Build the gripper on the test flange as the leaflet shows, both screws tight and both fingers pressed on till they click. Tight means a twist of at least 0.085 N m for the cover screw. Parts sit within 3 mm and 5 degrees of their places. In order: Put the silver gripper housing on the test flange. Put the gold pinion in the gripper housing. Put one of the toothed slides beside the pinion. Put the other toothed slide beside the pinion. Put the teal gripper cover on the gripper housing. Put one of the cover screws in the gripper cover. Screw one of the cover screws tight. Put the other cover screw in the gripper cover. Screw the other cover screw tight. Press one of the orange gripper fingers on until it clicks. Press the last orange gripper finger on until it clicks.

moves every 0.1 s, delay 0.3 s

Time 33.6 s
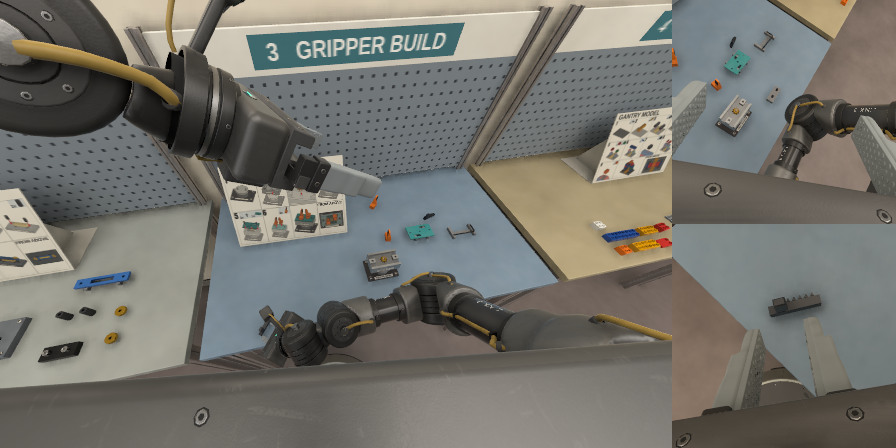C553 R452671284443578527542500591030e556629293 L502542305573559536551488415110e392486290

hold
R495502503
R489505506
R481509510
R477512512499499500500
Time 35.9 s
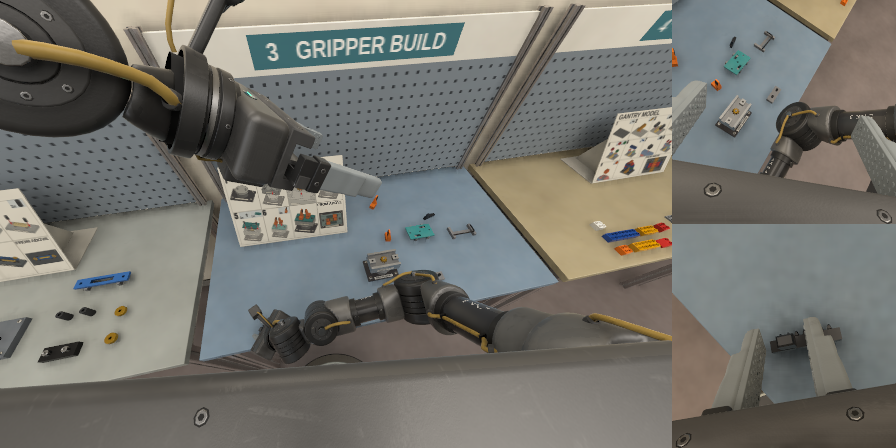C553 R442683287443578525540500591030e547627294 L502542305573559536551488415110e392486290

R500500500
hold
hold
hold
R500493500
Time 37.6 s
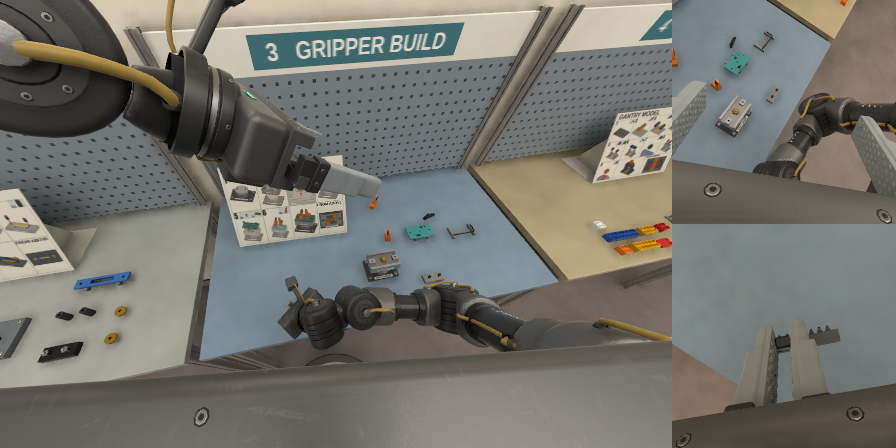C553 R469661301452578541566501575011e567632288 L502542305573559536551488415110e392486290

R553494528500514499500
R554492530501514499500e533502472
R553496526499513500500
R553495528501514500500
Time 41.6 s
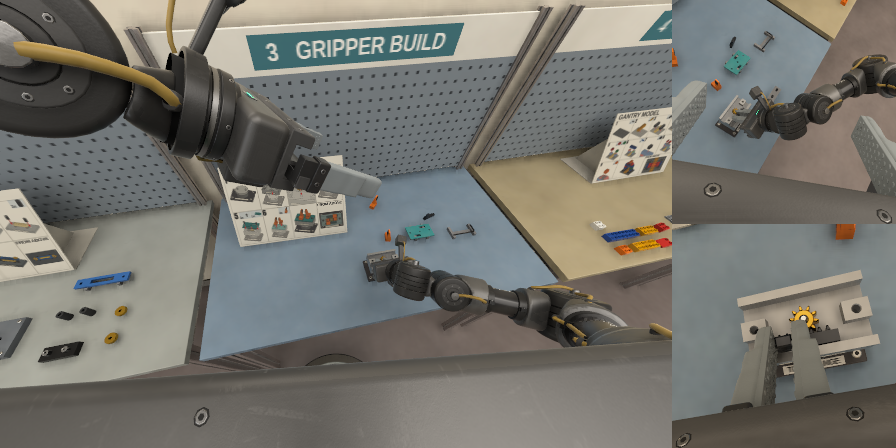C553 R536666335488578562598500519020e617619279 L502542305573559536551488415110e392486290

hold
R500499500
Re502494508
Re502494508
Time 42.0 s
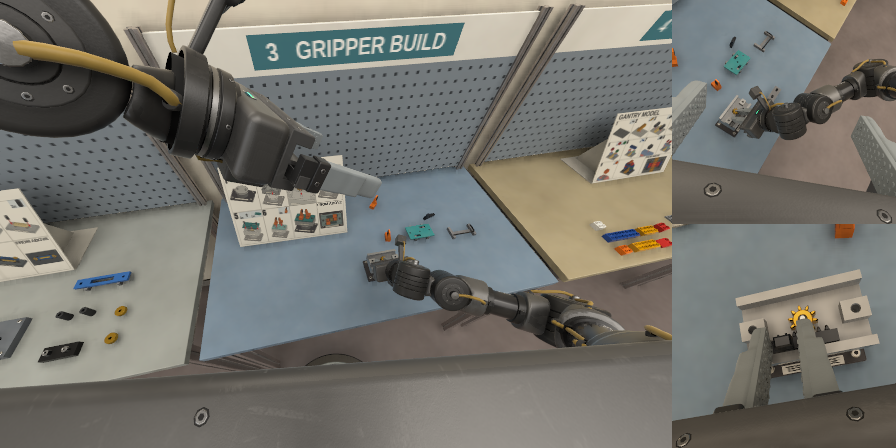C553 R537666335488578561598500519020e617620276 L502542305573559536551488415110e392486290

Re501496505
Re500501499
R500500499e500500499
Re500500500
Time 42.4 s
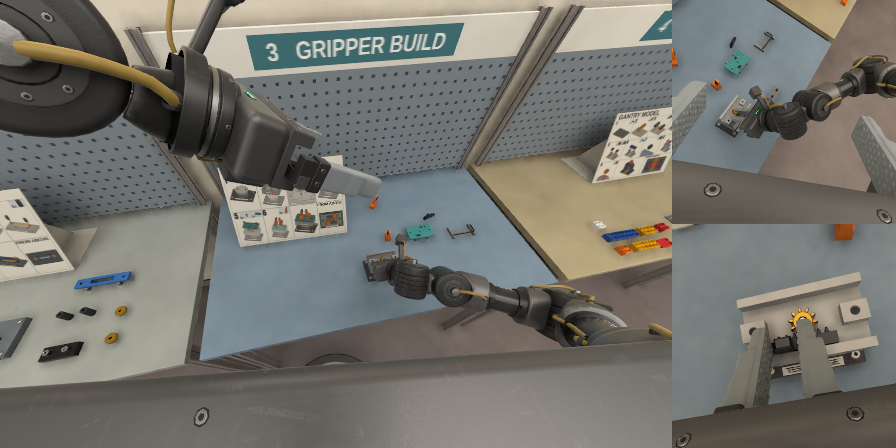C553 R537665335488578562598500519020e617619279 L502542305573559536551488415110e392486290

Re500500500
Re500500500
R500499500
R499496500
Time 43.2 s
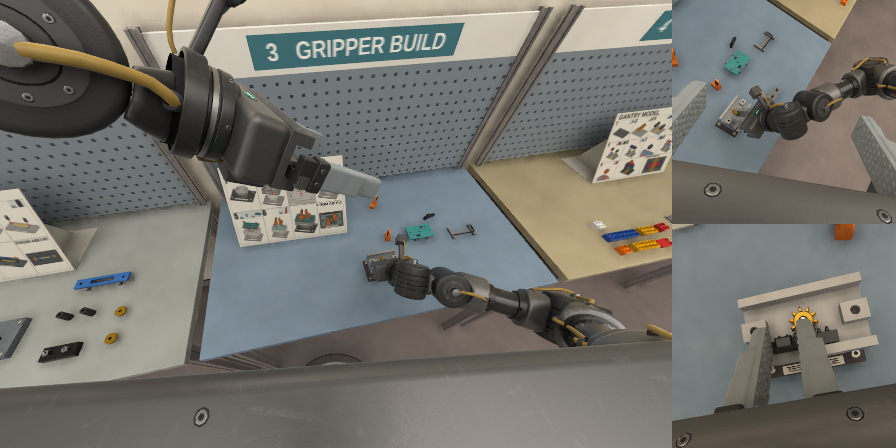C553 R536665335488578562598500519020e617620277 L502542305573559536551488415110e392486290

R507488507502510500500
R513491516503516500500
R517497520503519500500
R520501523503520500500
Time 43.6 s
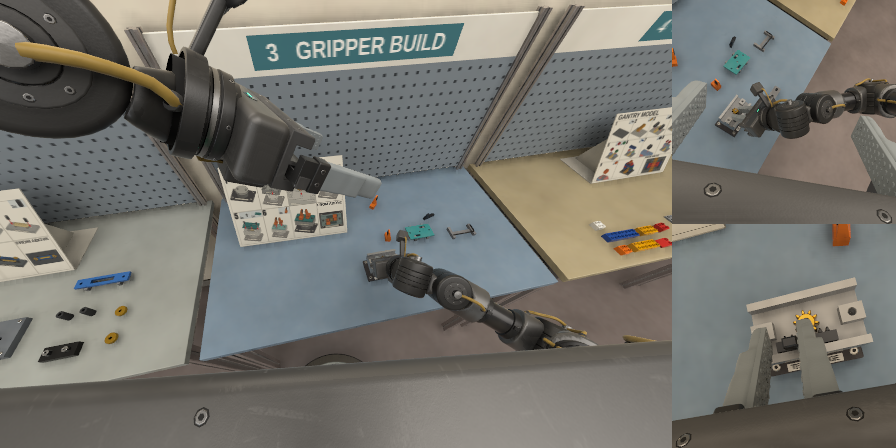C553 R537659336491578562599500515020e610629266 L502542305573559536551489415110e392486290

R521502524503520499500
R522504524502520499500
R523504527503521499500
R525506528503520499500
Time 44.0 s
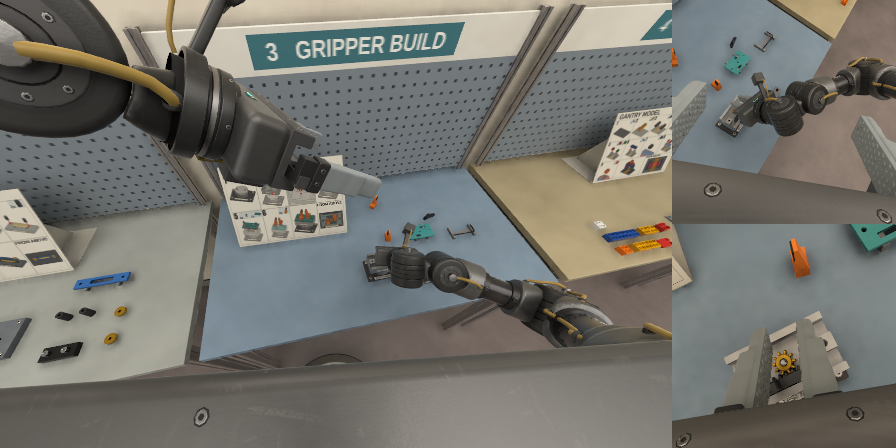C554 R543658343507575566599500490020e613620281 L502542305573559536551488415110e392486289

R526506531503520499500
R527508530502520499500
R527508531503521499500
R528508532503520498500
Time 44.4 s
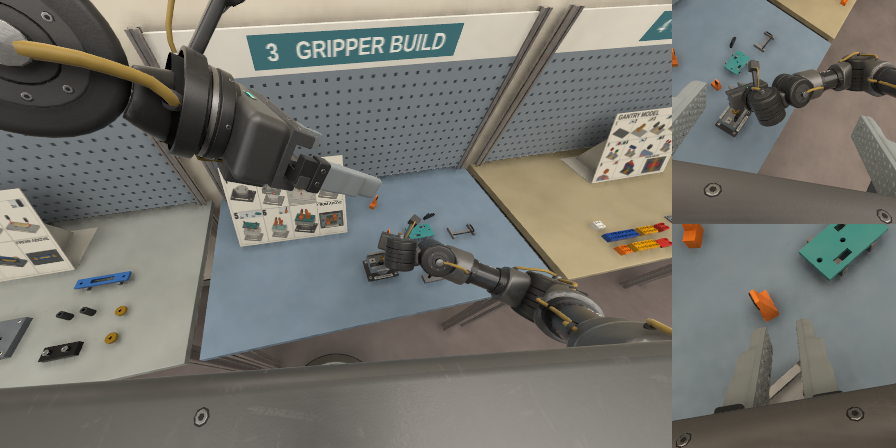C553 R553660354526572564593500462020e610619288 L502542305573559536551488415110e392486290

R529508533503520498500
R530509534502520498500
R531510536502520498500
R531511537502519498500
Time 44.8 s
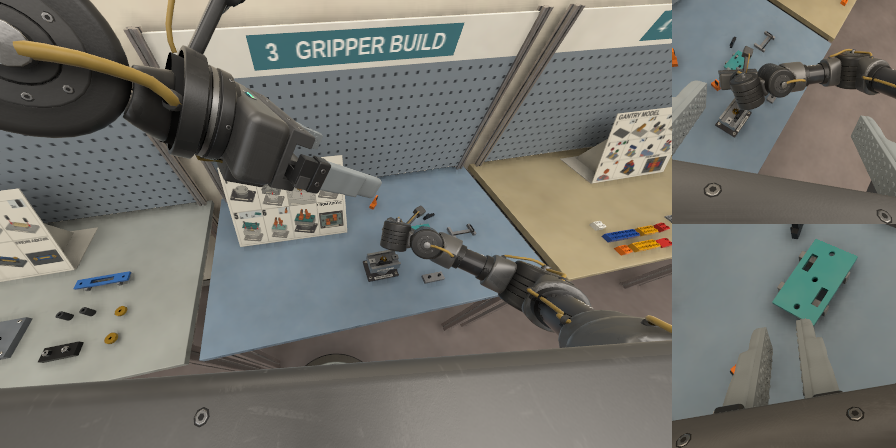C553 R564663366545569557579500438020e605618293 L502542305573559536551488415110e392486290

R532510537502519498500
R530509534502517498500
R525508528501513498500
R517506520501508498500
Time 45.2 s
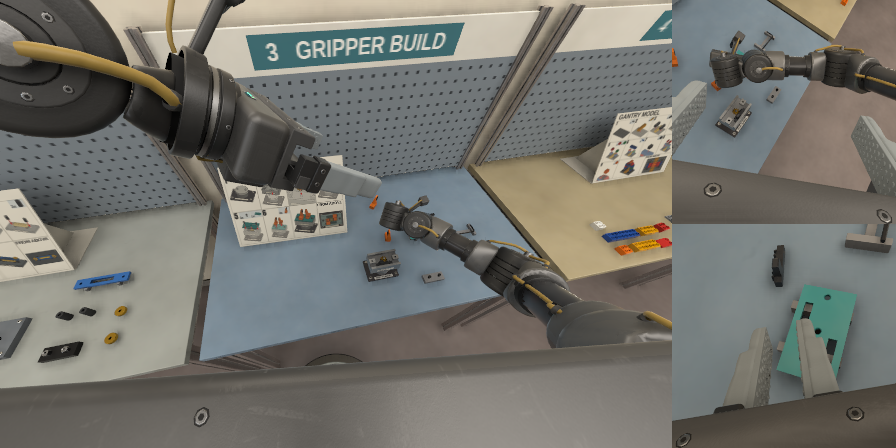C553 R577668381561566544558500419020e597616301 L502542305573559536551488415110e392486290

R511503513501505499500
hold
R502500502
hold
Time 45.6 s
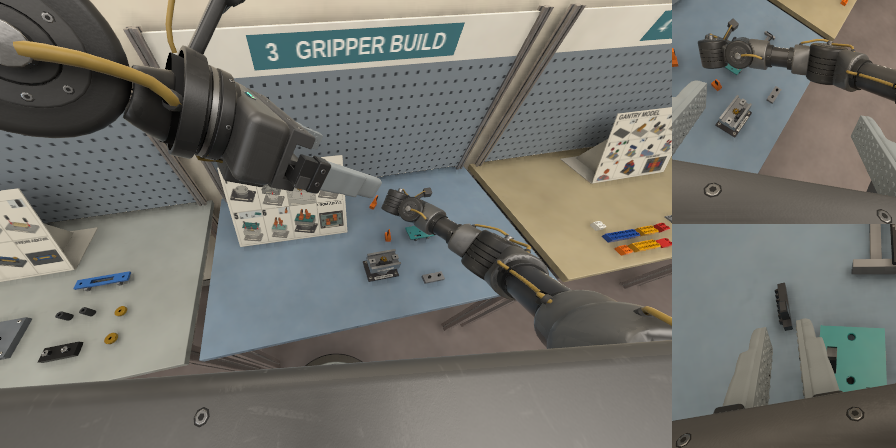C553 R586671391569564533544500410020e588612309 L502542305573559536551488415110e392486289

hold
hold
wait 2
R500500501
hold
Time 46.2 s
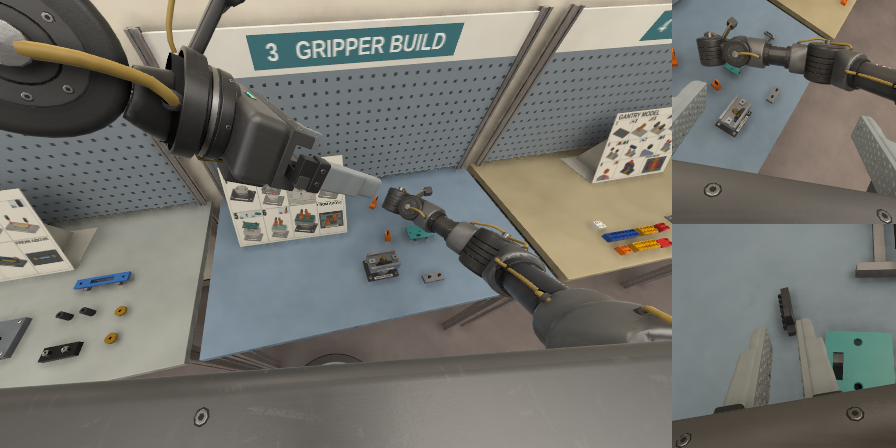C553 R587671392569564533543500410020e586611310 L502542305573559536551488415110e392486290

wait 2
R505502502500500500508
R512505505
R521508509
R526511511
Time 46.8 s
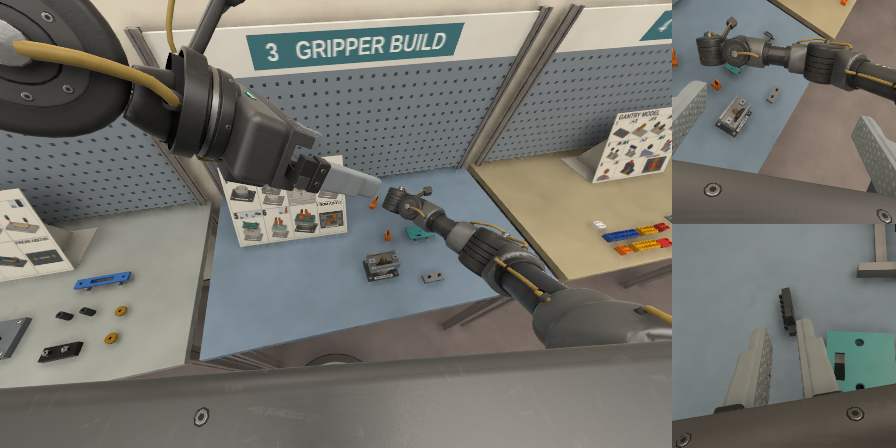C553 R587671392569564533543500410020e586611310 L502542305573559536551488415110e392486290

R522517509
R513521505
R504519502
R500514501
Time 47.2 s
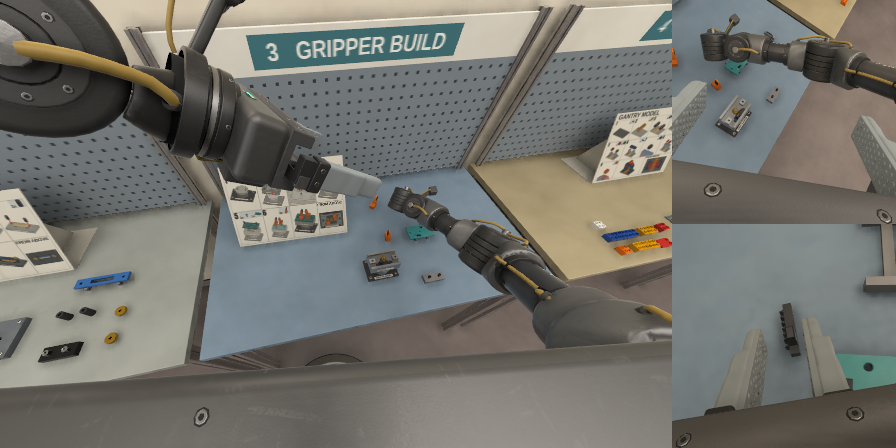C553 R594674395570564533543500410028e586609312 L502542305573559536551488415110e392486290

R499508500
hold
hold
hold
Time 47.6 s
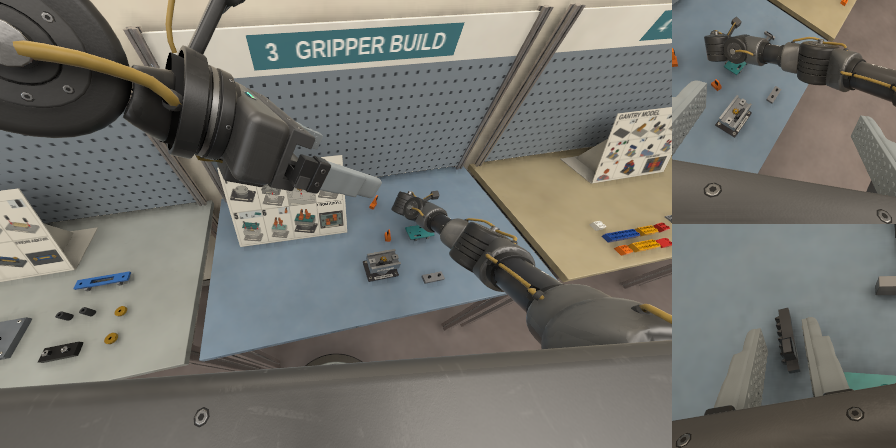C553 R598681397570564533543500410028e580609313 L502542305573559536551488415110e392486290

hold
R499500500499500500472
hold
hold
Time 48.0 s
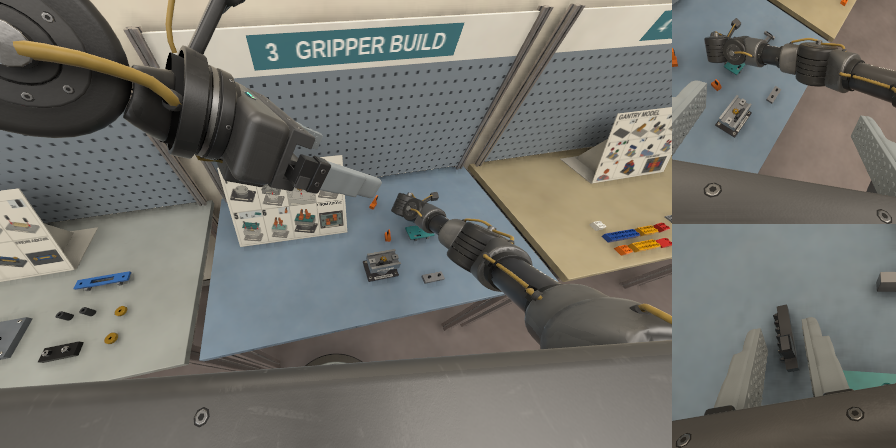C553 R598682397569564533543500410028e579609313 L502542305573559536551488415110e392486290

hold
hold
hold
hold
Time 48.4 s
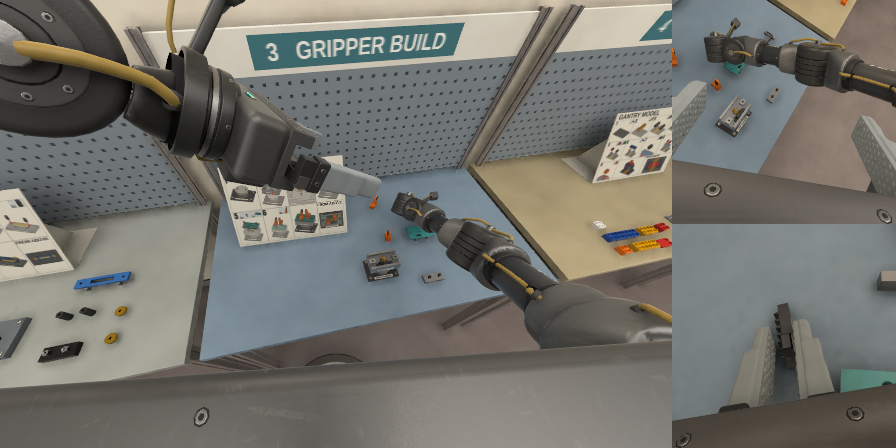C553 R598682397569564533543499410009e579609314 L502542305573559536551488415110e392486290

hold
R500493500
R500487500500499500500
R500483499501495501500
R499484497500490500500
R496483495500484500500
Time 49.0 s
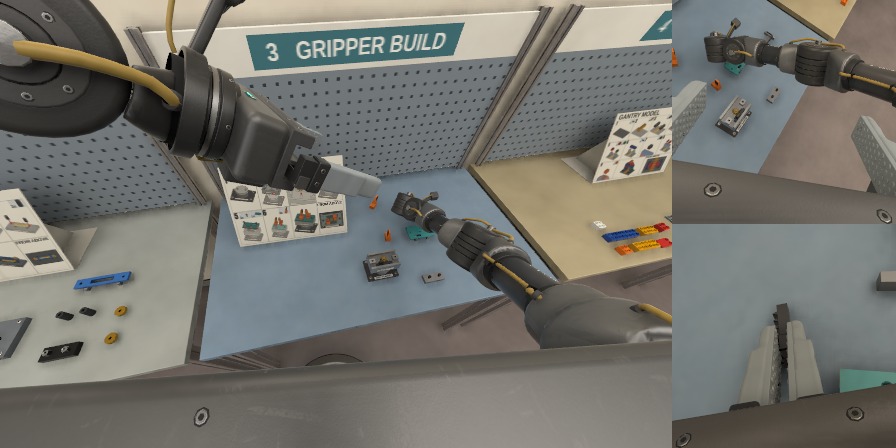C553 R598681397569564532543499410007e580609313 L502542305573559536551488415110e392486290

R492484493500480500500
R490484491500479500500
R488486489500479500500e538497480
R487488488500479500500
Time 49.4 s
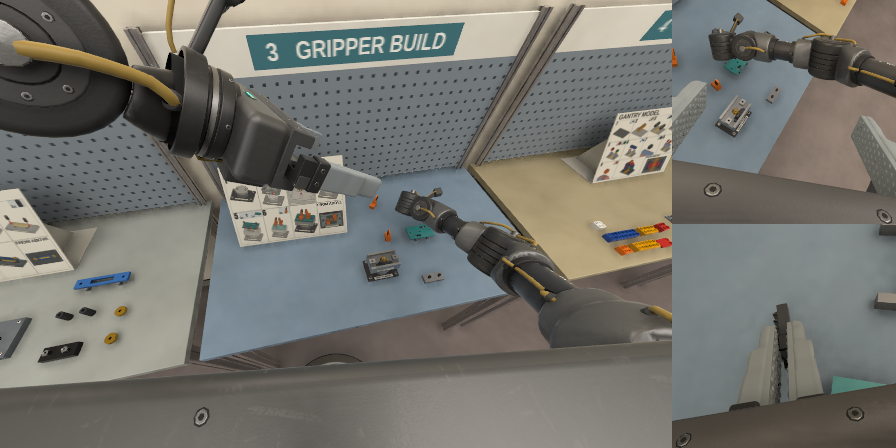C553 R596675396565564541554500416007e593609309 L502542305573559536551488415110e392486290

R486490487500479500500
R485490486500478500500
R484490486500478500500
R484491485500478500500
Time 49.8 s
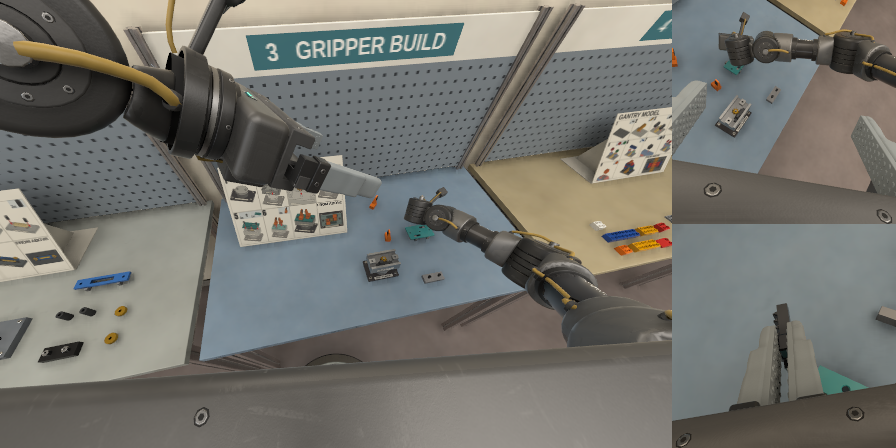C553 R592669392550564558575500434007e608608301 L502542305573559536551488415110e392486290

R484492485500478500500
R484493485500478501500
R484493485500479501500
R483493485500479500500
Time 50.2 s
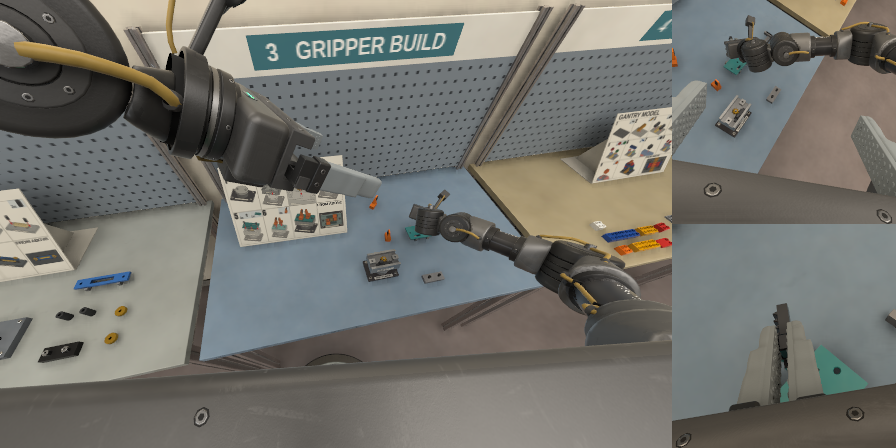C553 R586665386532564570591499459007e620602297 L502542305573559536551488415110e392486290

R483494484500478500500
R483494484500478500500
R483494484500478500500
R482495484500479500500
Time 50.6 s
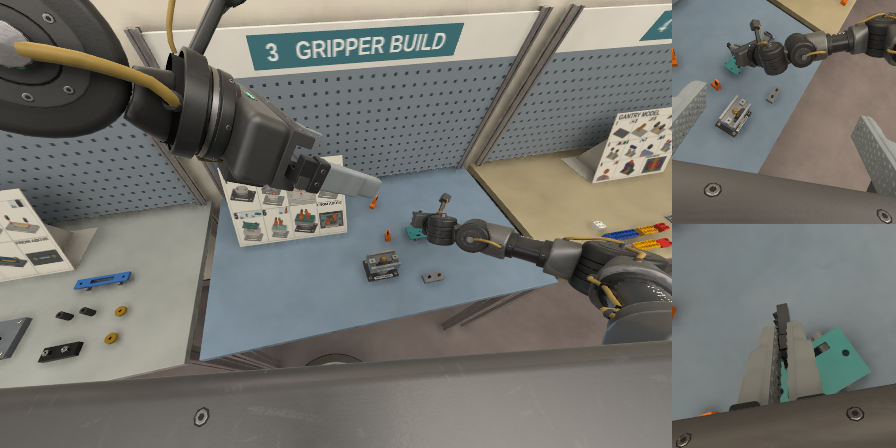C553 R579663380510564576599500488007e629596293 L502542305573559536551488415110e392486290

R482496484500479500500
R483496484500479501500
R483496483500478501500
R483496483500479500500
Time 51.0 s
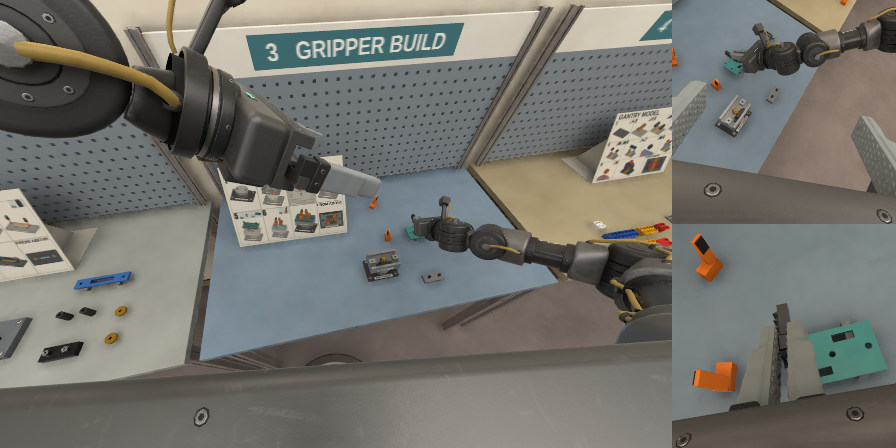C553 R572661374487564575598499517007e634591289 L502542305573559536551488415110e392486290

R483496483500479500500
R483496483500479500500
R483497484500479500500
R483498483499478500500
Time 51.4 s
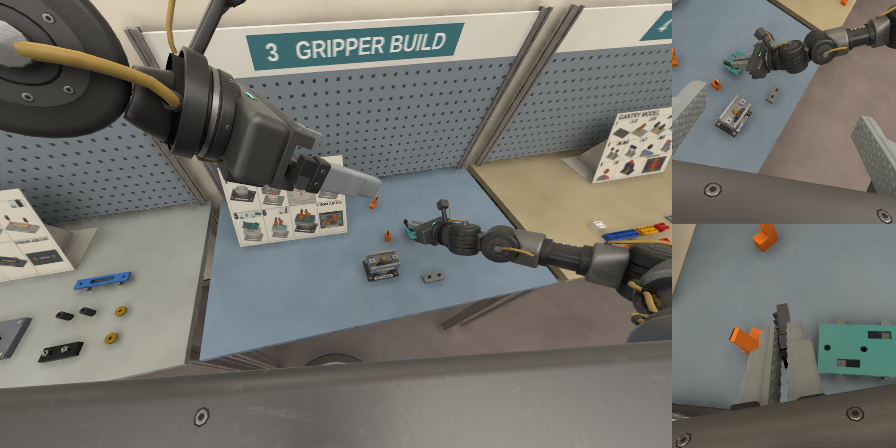C553 R565659367466564569589500545007e638587287 L502542305573559536551488415110e392486290

R484498484499478500500
R484498484500478500500
R484499484500479500500
R484499484500479500500
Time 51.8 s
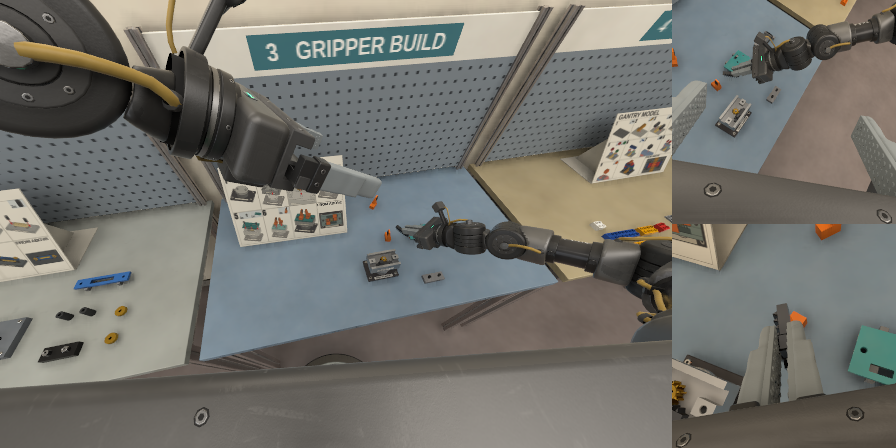C553 R559658361448564556573500569007e639585287 L502542305573559536551488415110e392486290

R484499484500479500500
R484500484500479500500
R485500485499478500500
R486501486499478500500
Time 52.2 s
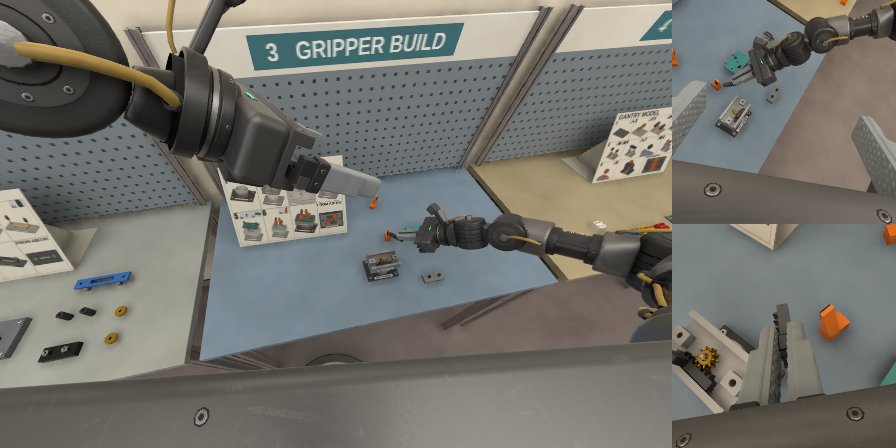C553 R552657354434565538549499587007e638583289 L502542305573559536551488415110e392486290

R487502487500479500500
R487503487500479500500
R489502489500479500500
R491503491500481500500
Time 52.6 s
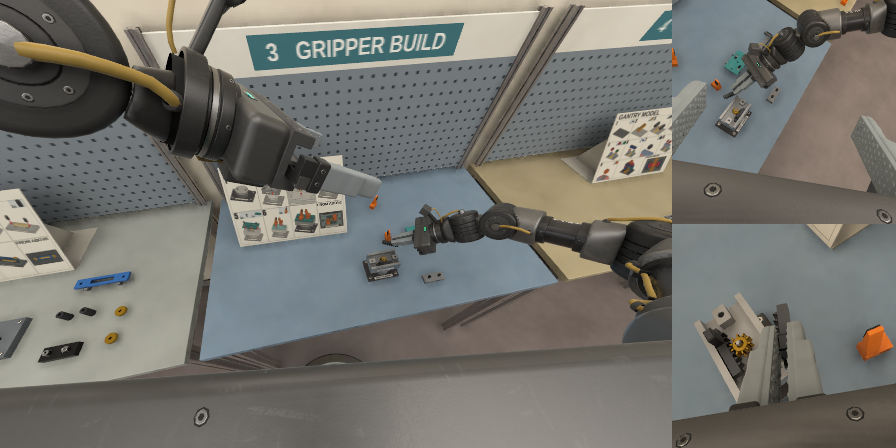C553 R546658348426565517522500598007e635582295 L502542305573559536551488415110e392486290

R494504494500484500500
R497504496500488500500
R499503497500492500500
R499501499500496500500
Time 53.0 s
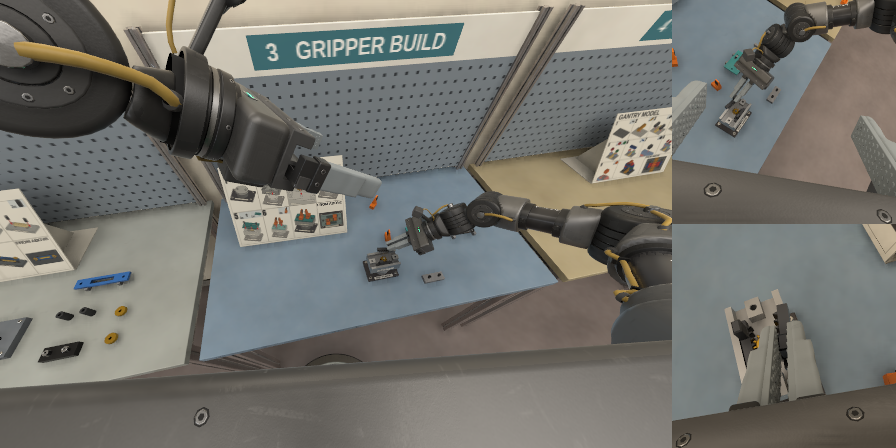C553 R542659344424564496494500600007e628581303 L502542305573559536551488415110e392486290

hold
hold
hold
R500501500500499500500
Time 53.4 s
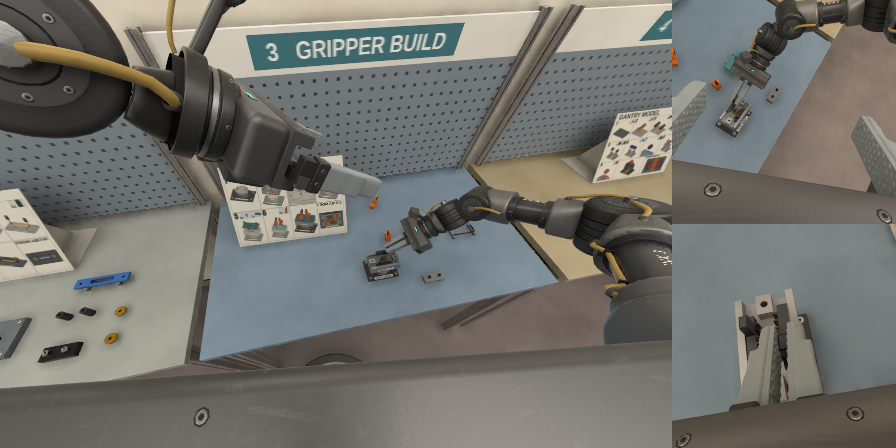C553 R541660343425564486482500598007e624580307 L502542305573559536551488415110e392486290

R501503500
R501504499500498500500
R500505499
R500505500
R500505500
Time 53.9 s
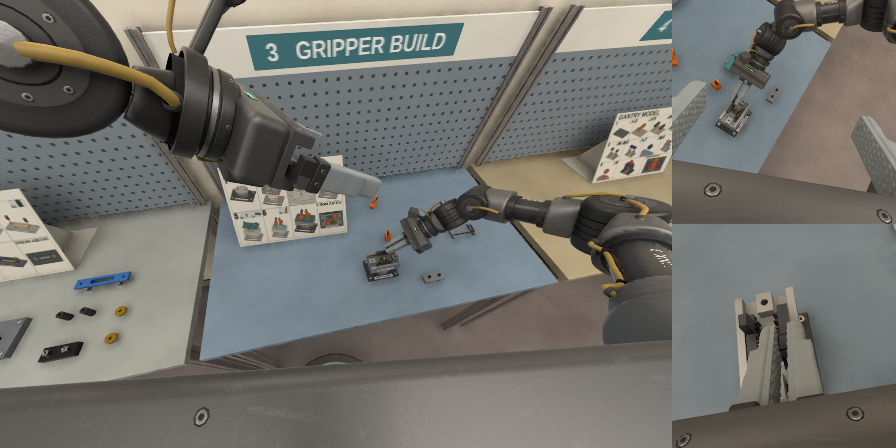C553 R541661343425564485480500598007e624580308 L502542305573559536551488415110e392486290

R500505500
R500506500
R500506500
R500505500
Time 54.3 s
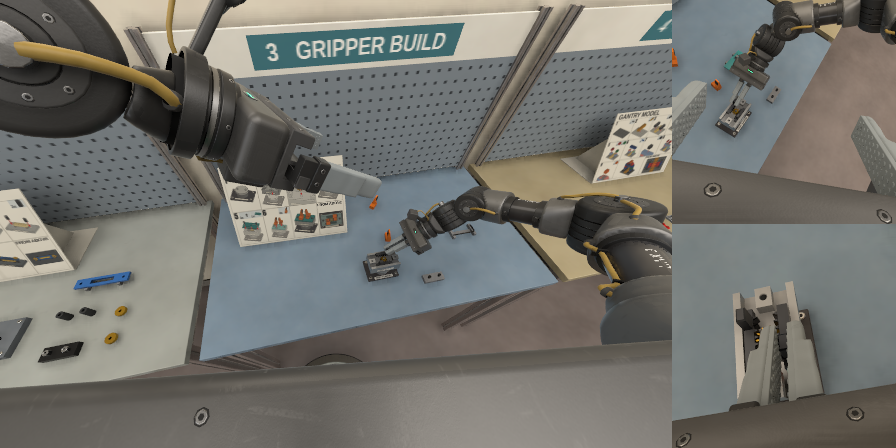C553 R541663343425564484479500598007e623581308 L502542305573559536551488415110e392486290

R500503500
hold
hold
R500502500
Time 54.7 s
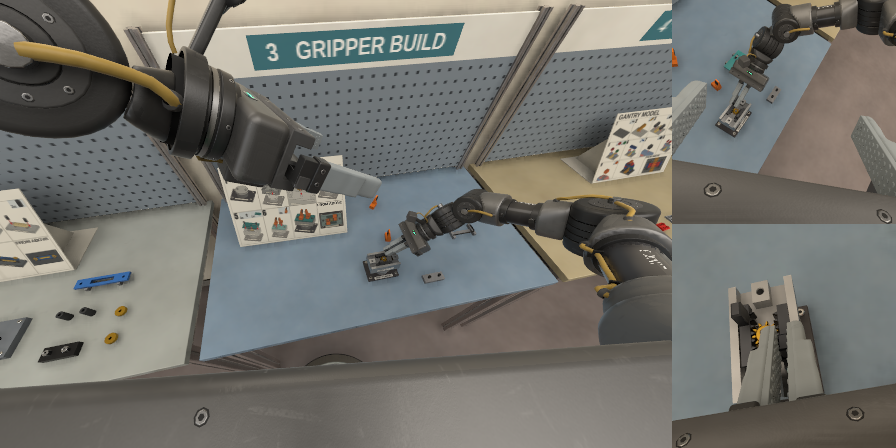C553 R541665343425564484479500598007e622583308 L502542305573559536551488415110e392486290

hold
R500502500500500500515
R500502500500500500509
R500501500
R500499500
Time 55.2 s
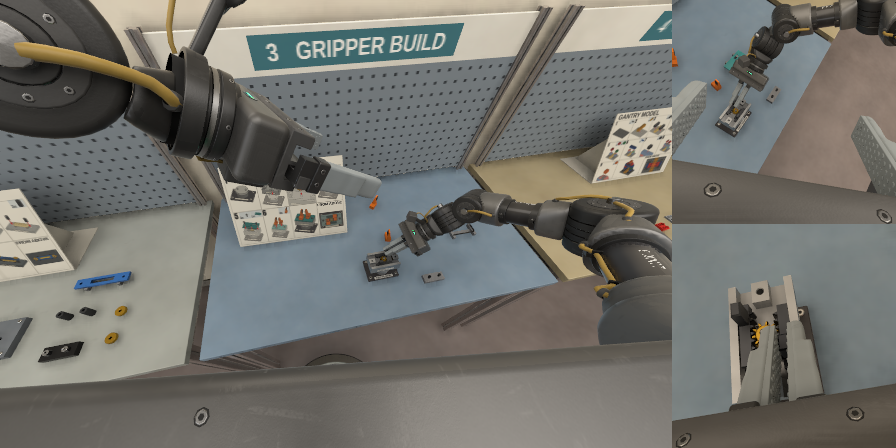C553 R541665343425564484479500598007e622583309 L502542305573559536551488415110e392486290

hold
hold
hold
hold
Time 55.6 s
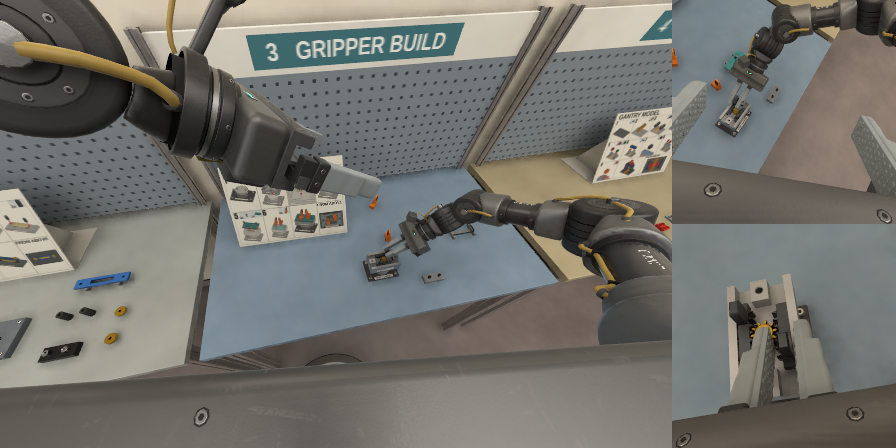C553 R541665343425564484479500598016e622583308 L502542305573559536551488415110e392486290

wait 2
R500495500500500500527
R500490499
R500485500
R500483500500501500500
R501483501500505500500
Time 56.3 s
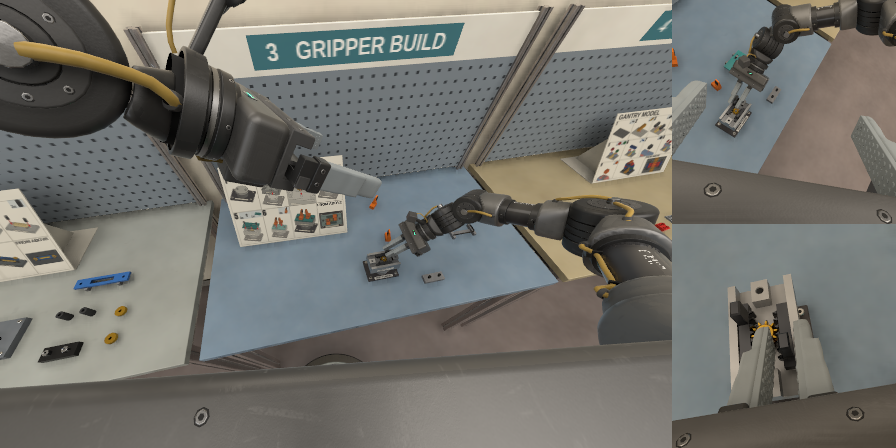C553 R541665343425564484479500598016e622583308 L502542305573559536551488415110e392486290

R503486502500510500500e517493487
R507490504500515500500
R510492507500519499500
R512495509500520499500
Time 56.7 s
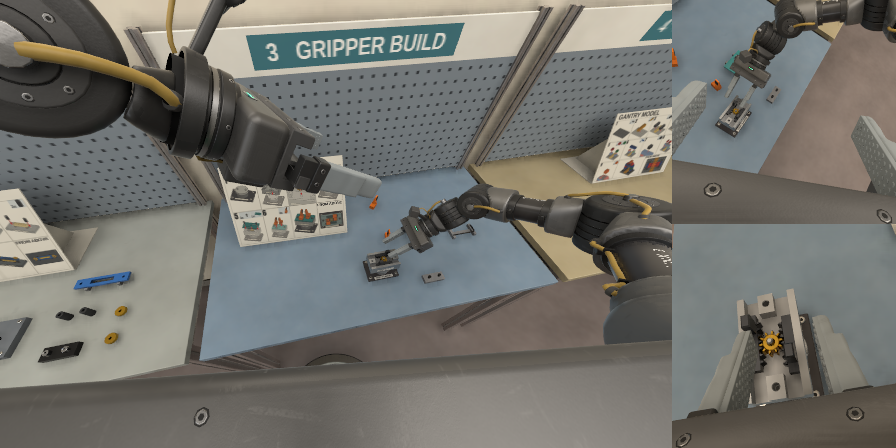C553 R541659343425564486482500598043e625580307 L502542305573559536551488415110e392486290

R514497510500520500500
R515499511500520500500
R516501512500520500500
R516503512500520500500
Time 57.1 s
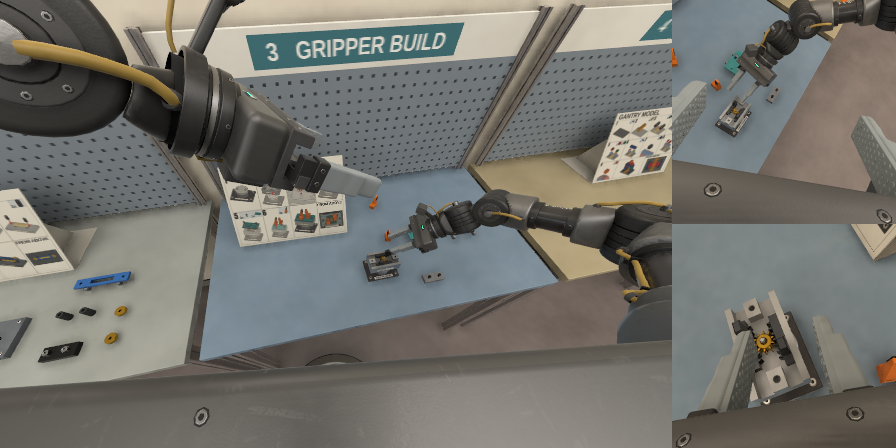C553 R545655346424565504505500600043e633579299 L502542305573559536551488415110e392486290

R517504512500520500500
R518505513500520499500
R518505513500520499500
R518506513500520500500
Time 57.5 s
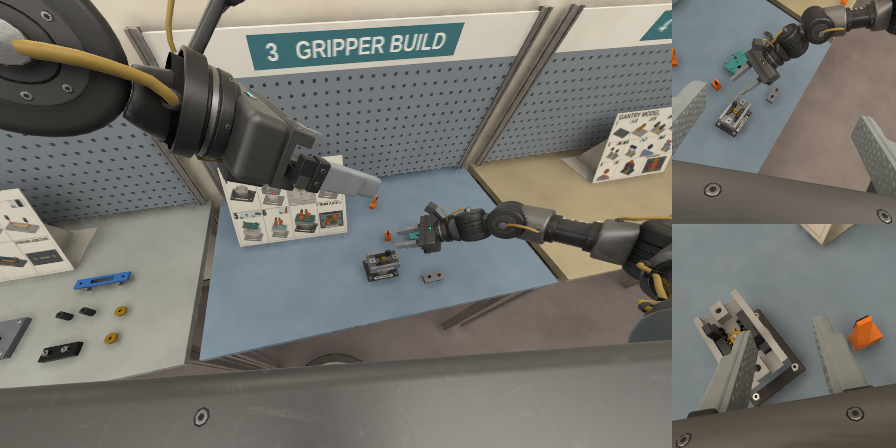C553 R551656350428565524532500595043e638580292 L502542305573559536551488415110e392486290

R518507513500520500500
R519508514500520500500
R521509515500520499500
R521509515500520499500
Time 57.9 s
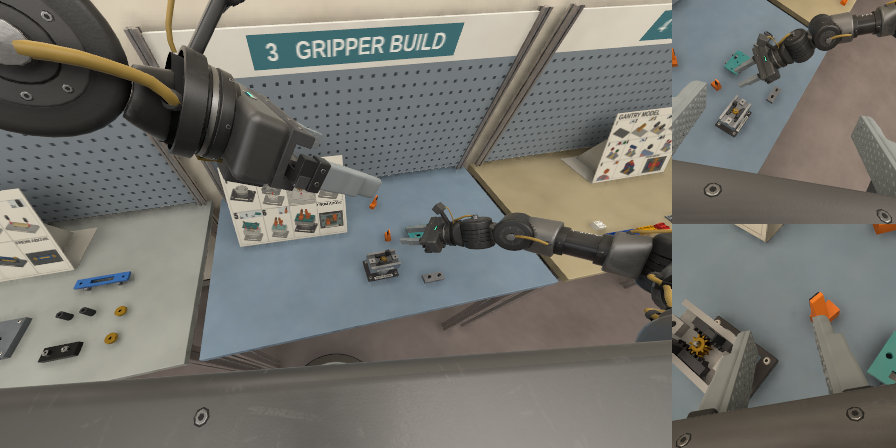C553 R558657355438566543557500582043e641581287 L502542305573559536551488415110e392486290

R521510515500520499500
R522511515500520500500
R523511516500520500500
R523512516500520500500e494508503
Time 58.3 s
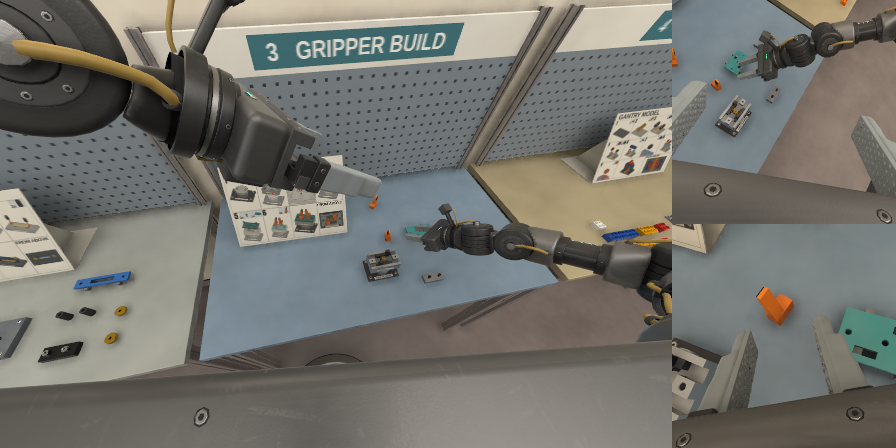C553 R566661361452566557577500564043e641584284 L502542305573559536551488415110e392486290

R524513517500519499500
R522513515500517499500
R518511513500514500500
R514508510500510500500
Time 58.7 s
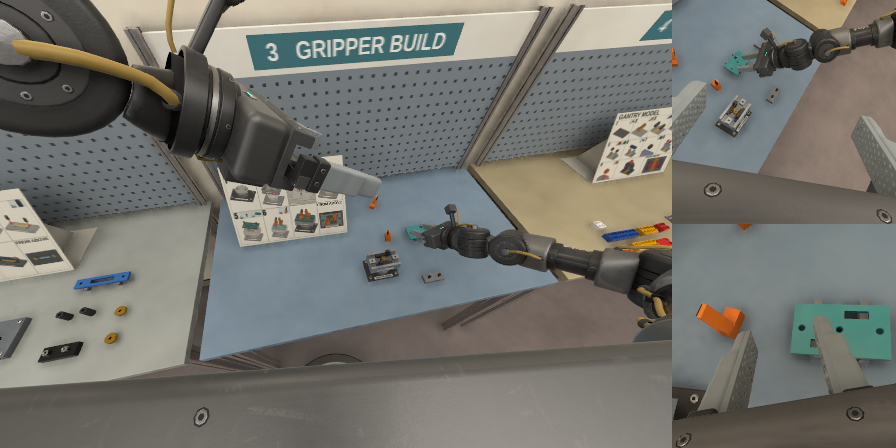C553 R575665367469567568591500541043e639588284 L502542305573559536551488415110e392486290

R509505507500506500500
R504503503500503499500
R501501500
hold
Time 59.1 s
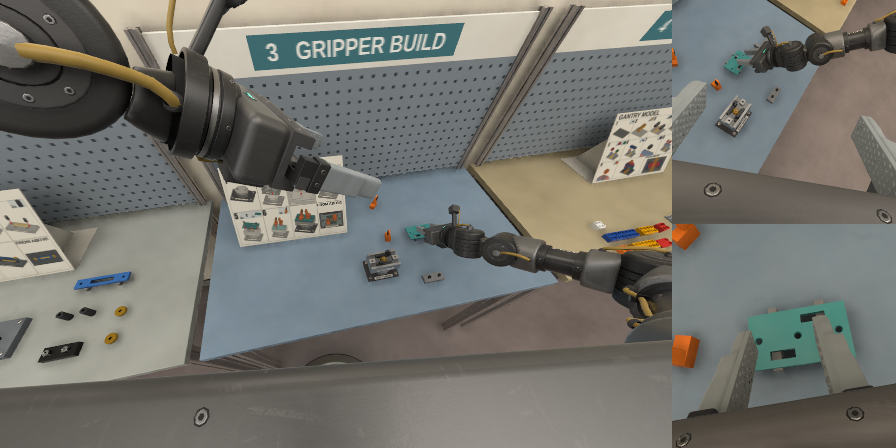C553 R583670372483567573598500522043e637591285 L502542305573559536551488415110e392486290

hold
hold
R500501501500500500540
R499503503500500500540
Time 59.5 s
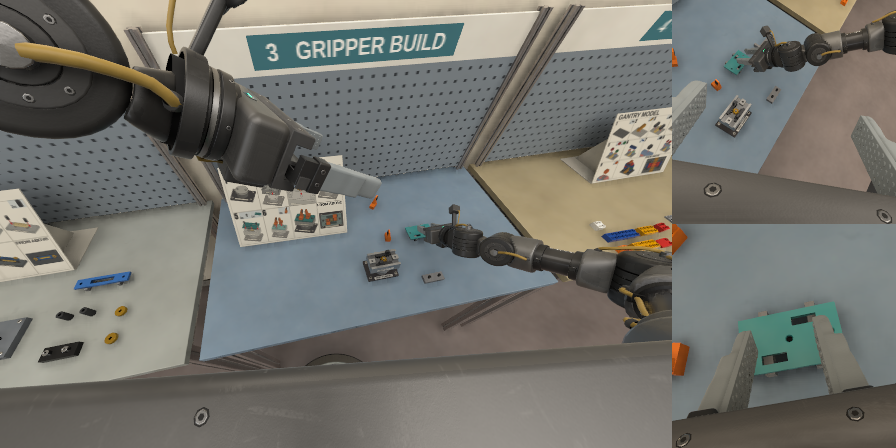C553 R584671373486567573598500520043e636592286 L502542305573559536551488415110e392486290

R498505505500500500540
R498506507500500500540
R498508508500500500540
R498510509500501500537
R498511506
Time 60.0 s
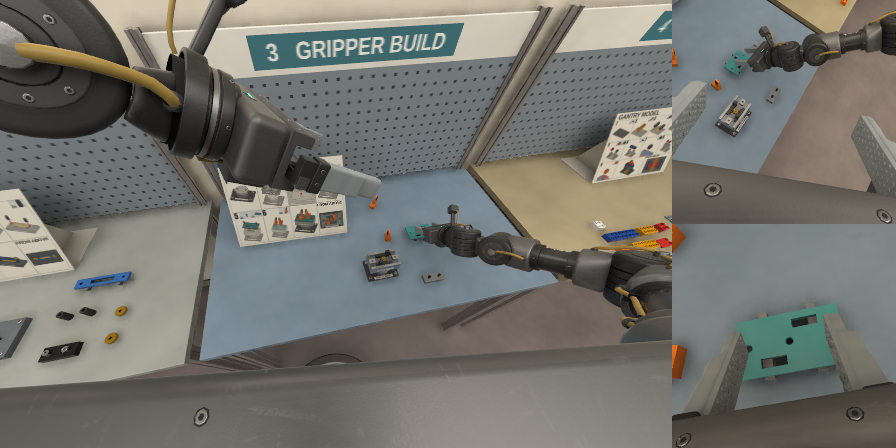C553 R584672375486567573598500519065e636592286 L502542305573559536551488415110e392486290

R498512504
R500511502
R500509501
R500510500
